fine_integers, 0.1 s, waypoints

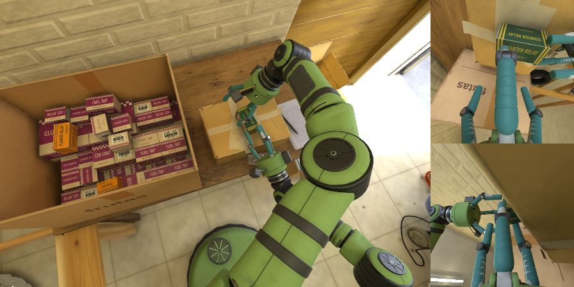R 520 273 158, 58 77 28, 17 22 -96, 47. L 542 351 197, -27 34 -90, -11 -94 -32, 90. Camera 212 285 785, 32 13 -94, 44 -90 3
52019,27270,15839,-12429,4144,-5529,4651,54218,35060,19682,-27681,928,4028,9042

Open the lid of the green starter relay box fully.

52065,27322,15799,-12487,4205,-5543,4416,50563,29837,19667,-29167,1715,6227,9044
